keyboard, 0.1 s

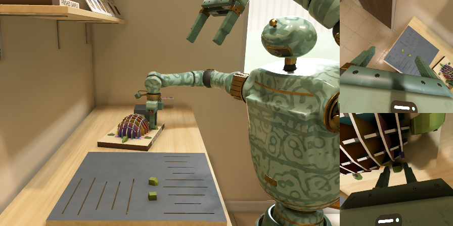R -72 443 1446, -1 100 0, 19 1 98, 37. L 81 17 751, -48 85 -23, -43 0 90, 110. Base. Camera 490, 0 26 97, 100 -2 0

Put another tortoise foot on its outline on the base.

R> d1 r12 s13
